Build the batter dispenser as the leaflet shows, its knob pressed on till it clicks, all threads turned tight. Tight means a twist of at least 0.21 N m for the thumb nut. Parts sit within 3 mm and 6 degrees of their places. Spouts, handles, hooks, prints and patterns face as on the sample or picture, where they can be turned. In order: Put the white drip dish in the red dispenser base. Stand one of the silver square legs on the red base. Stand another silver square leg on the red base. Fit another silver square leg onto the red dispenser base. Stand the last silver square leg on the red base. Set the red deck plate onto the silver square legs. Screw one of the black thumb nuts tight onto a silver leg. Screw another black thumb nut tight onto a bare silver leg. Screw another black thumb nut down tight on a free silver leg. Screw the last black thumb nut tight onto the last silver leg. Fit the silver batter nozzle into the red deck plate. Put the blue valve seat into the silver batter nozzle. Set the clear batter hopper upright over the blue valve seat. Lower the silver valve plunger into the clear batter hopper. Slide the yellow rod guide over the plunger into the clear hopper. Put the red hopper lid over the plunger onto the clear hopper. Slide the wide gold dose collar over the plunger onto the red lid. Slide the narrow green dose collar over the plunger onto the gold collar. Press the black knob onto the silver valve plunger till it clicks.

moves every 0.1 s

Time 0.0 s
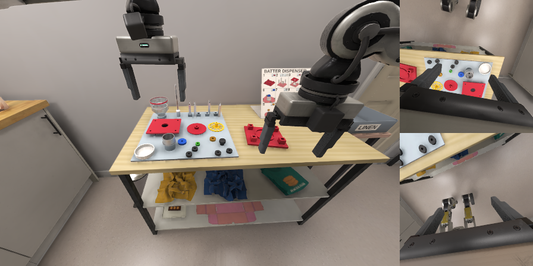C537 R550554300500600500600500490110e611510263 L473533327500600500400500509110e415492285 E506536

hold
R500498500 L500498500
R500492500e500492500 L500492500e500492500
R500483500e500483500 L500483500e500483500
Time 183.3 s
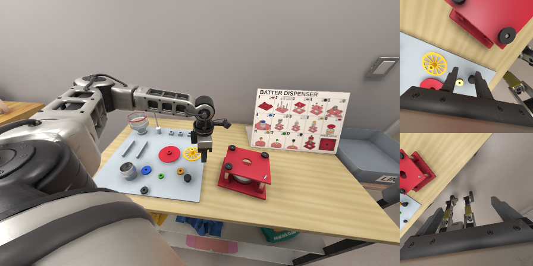C540 R584552260500600500578500437110e614509195 L500604333500600500510500401038e431536330 E539539

L462511485500482501500
L462511485499482500500
L462511485499481500500
L462511485500481500500
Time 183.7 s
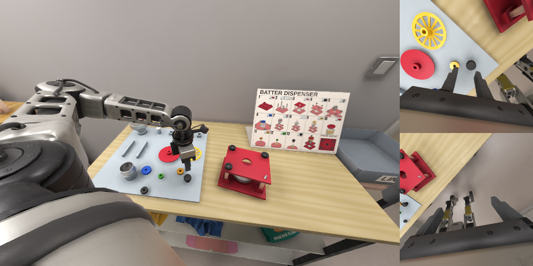C540 R584552260500600500578500437110e614509195 L485608327500600500535500406038e415536321 E539539

L461511485500482500500
L461511484500483500500
L462510484500482501500
L462510485500482501500
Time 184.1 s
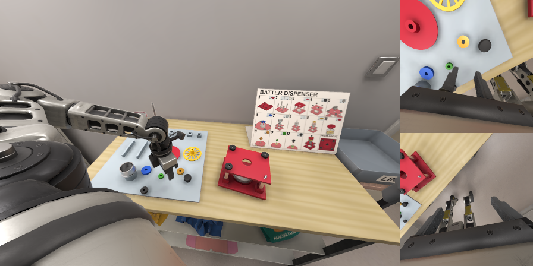C540 R584552260500600500578500437110e614509195 L468613321500600500559500419038e401534309 E539539

Re500500499 L462511485499482500500e473494464
L462512485500482500500
L464512486500483500500
L466512487500485500500
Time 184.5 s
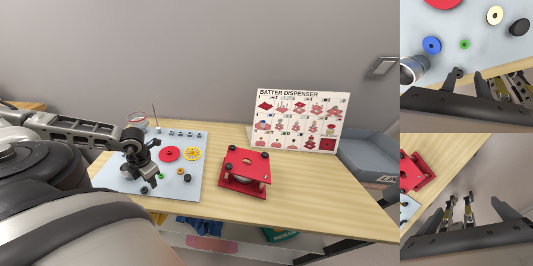C540 R584552260500600500578500437110e614508195 L450619313500600500581500441038e391530293 E539539

L477509491500489500500
L488506495500494500500
L495504498
L498502499
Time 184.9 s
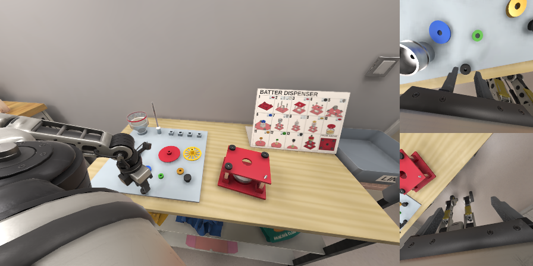C540 R584552260500600500578500437110e614508195 L444621311501600500585500448038e388528287 E539539

L499501500
L499501500500499500500
hold
hold
hold
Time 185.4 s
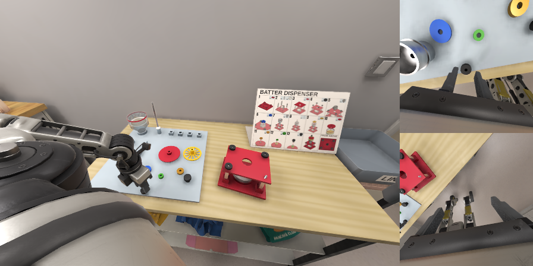C540 R584552260500600500578500437110e614508195 L444621311501600500586500448038e388528287 E539539

L500504500
L499510500
L499514500
L500515500
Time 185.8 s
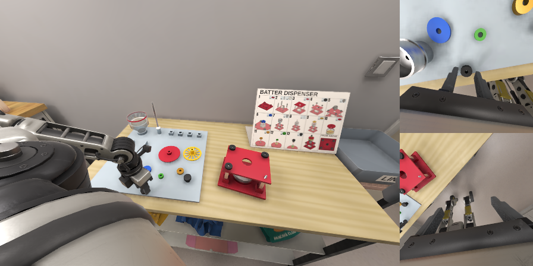C540 R584552260500600500578500437110e614508195 L444625311500600500586500448038e389529289 E539539

L500510500
L500505500
hold
L500500500
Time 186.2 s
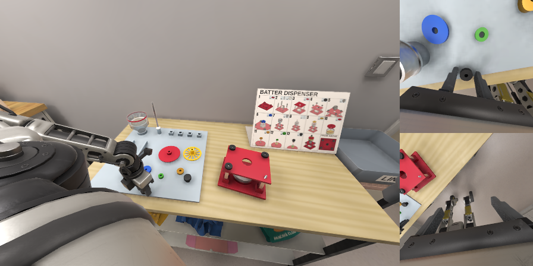C540 R584552260500600500578500437110e614508195 L444628311501600500586500448038e390529292 E539539

L500500500500500501477
hold
hold
hold
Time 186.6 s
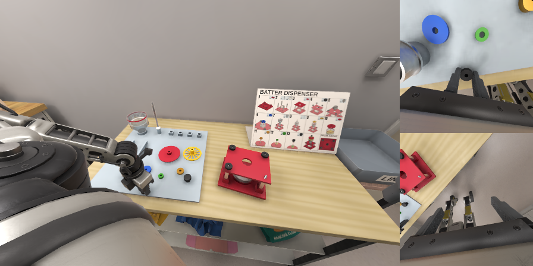C540 R584552260500600500578500437110e614508195 L444628311500600500586500448027e390529292 E539539

L500498500
L501492500
L505485500500498499500
L519479500500493500500
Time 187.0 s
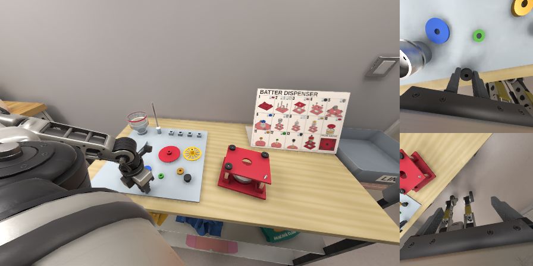C540 R584552260500600500578500437110e614508195 L446624311500600500587500451027e389529290 E539539

L535475500499488500500
L546477500499484500500
L550481499500482500500
L551483500500482500500
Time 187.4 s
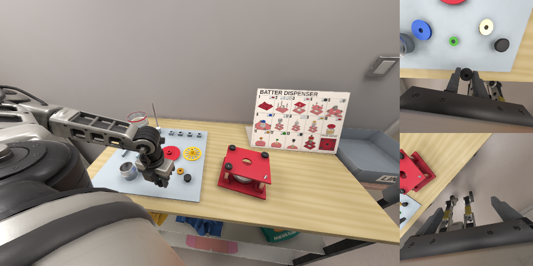C540 R584552260500600500578500437110e614508195 L466614311500600500596500473027e397533303 E539539

L552485500500482500500
L552486499500481500500
L552487499500481500500e552501540
L552488500500481500500e556499534
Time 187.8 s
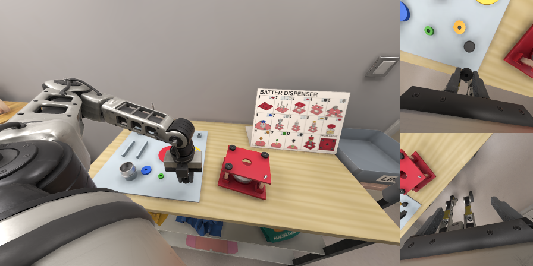C540 R584552260500600500578500437110e614508195 L489608311500600500600500501027e418536323 E539539

L553488500500481500500e555499528
L553489499500481499500e556499521
L553489499500481499500e553497516
L553489499500481499500
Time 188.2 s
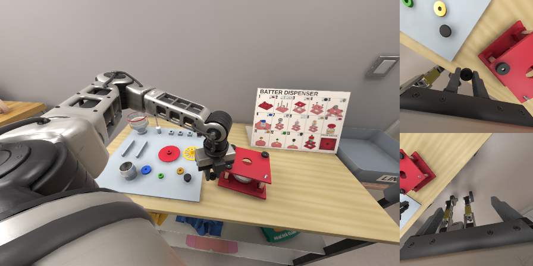C540 R584551260500600500578500437110e614508195 L513602310500600500595500530027e443534333 E539539

L553489500500481500500
L553490500500481500500
L553491499500481499500
L552492499500481499500
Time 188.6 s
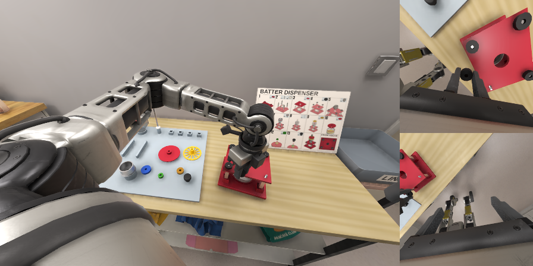C540 R584551260500600500578500437110e614508195 L536597310500600500583500556027e466534334 E539539

L552493499500481500500
L551496500501482500500
L545499500501484499500
L530502500500489499500
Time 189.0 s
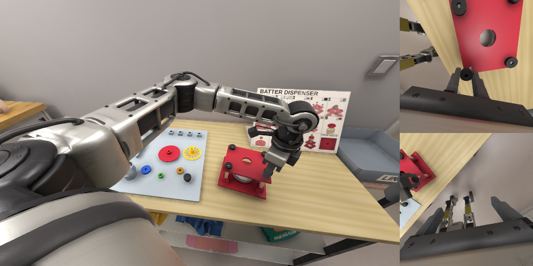C540 R584551260500600500578500437110e614508195 L557596310500600500565500576027e486534329 E539539

L515504501500495499500
L505504501
L501503501
L500502500500500500500
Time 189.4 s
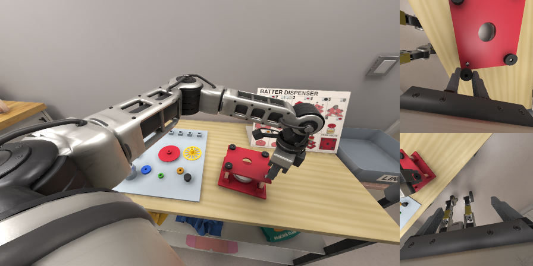C540 R584551260500600500578500437110e614508195 L560598310500600500563500577027e490535327 E539539

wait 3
L500500500
hold
hold
L496502504500497500500
L492505507500494500500
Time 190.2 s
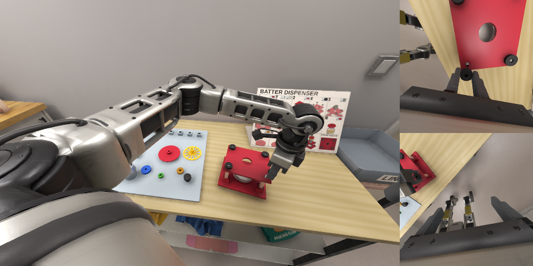C540 R584551260500600500578500437110e614508195 L559598311500600500562500579027e489536327 E539539

L493507505500493500500
L497508502500493500500
L500508500500493500500
L500508500500494500500
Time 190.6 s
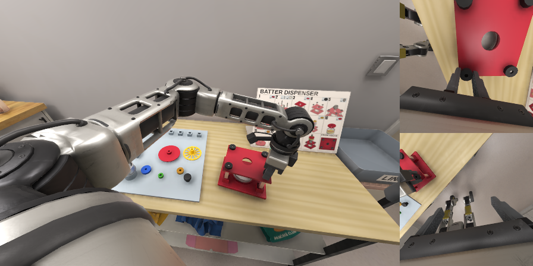C540 R584551260500600500578500437110e614508195 L557601312500600500553500585027e487537328 E539539

L500507500
L500506500500503500500
L500504500500523500500
L500504500500543500500
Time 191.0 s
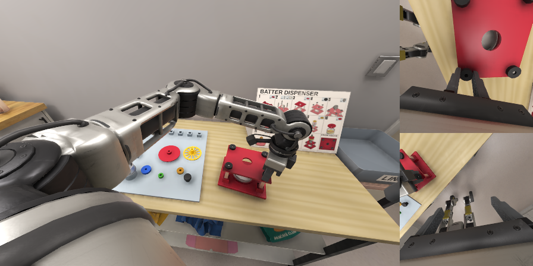C539 R584551260500600500578500437110e614508195 L557603312500600500563500578027e488538328 E539539

L501504500500553500500e502497499
L501503500500555500500
L500503500500556500500
L500503500500556500500
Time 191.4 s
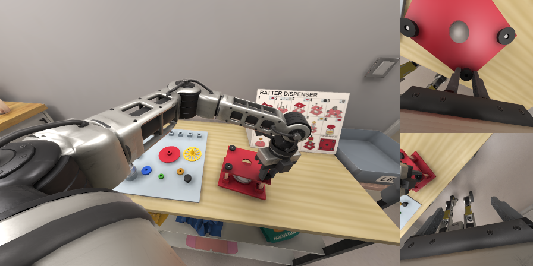C539 R584552260500600500578500437110e615509195 L558605312500600500600500508027e488538328 E539539

L500503500500555500500
L501503500500555500500
L501503500500556500500
L500503500500556500500
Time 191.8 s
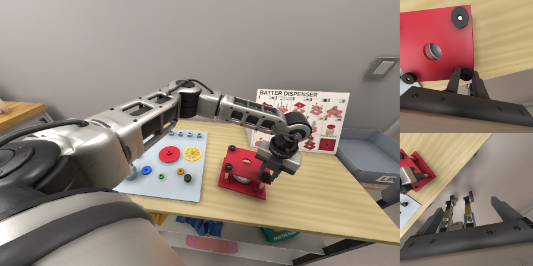C539 R584552260500600500578500437110e615508195 L558605312500600500573500432027e489538328 E539539

L500503500500556499500
L500503500500556500500
L500503500500555500500
L500503500500555500500
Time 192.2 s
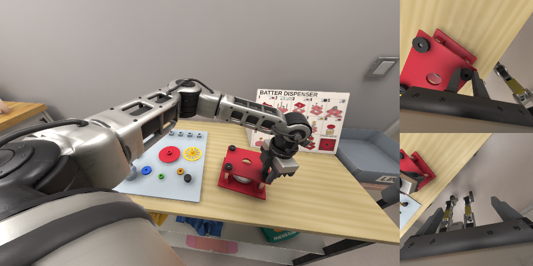C539 R584552260500600500578500437110e615508195 L558605312500600500509500400027e488538328 E539539

L500503500500556500500
L500503499500556500500
L500503499500556500500
L500503500500556500500
